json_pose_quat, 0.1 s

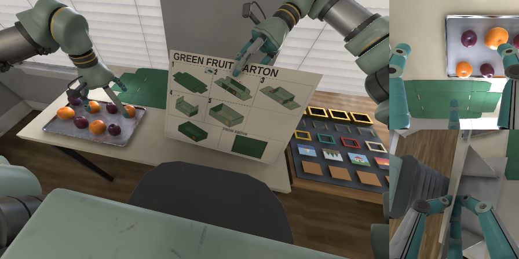R 493 -27 283, -49 55 -68, 68 -26 -69, 0, tips 0 -9 146, 5 4 146, -4 7 145. L 408 379 164, 0 0 -100, -50 87 0, 142, tips 0 82 147, 71 -41 147, -71 -41 147. Base. Head 12 54. Camera 98 18 524, 58 12 -81, 20 -98 0
{"right": {"position": [0.493, -0.027, 0.283], "rotation": [0.392, -0.789, -0.467, 0.078], "gripper": 0.000, "thumb": [0.000, -0.009, 0.146], "index": [0.005, 0.004, 0.146], "middle": [-0.004, 0.007, 0.145]}, "left": {"position": [0.408, 0.379, 0.164], "rotation": [0.001, 0.259, -0.966, 0.002], "gripper": 0.142, "thumb": [0.000, 0.082, 0.147], "index": [0.071, -0.041, 0.147], "middle": [-0.071, -0.041, 0.147]}, "base": [0.000, 0.000, 0.000], "head": [0.205, 0.938]}

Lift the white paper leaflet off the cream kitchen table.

{"right": {"position": [0.505, -0.073, 0.291], "rotation": [0.401, -0.853, -0.335, 0.014], "gripper": 0.023, "thumb": [0.000, 0.014, 0.132], "index": [-0.021, -0.011, 0.123], "middle": [0.019, -0.011, 0.124]}, "left": {"position": [0.408, 0.378, 0.164]}, "head": [0.204, 0.938]}
